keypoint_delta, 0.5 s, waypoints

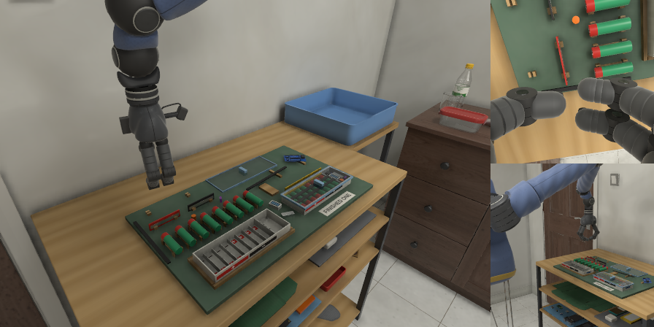R -195 365 562, 0 100 -1, 47 -1 -88, 9, tips 0 -17 157, 15 14 159, -15 14 159. Base. Camera 520, 0 50 87, 100 -1 0

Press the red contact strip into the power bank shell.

R498516515492501501510501502t500499501i500503501m500503501 B500500500
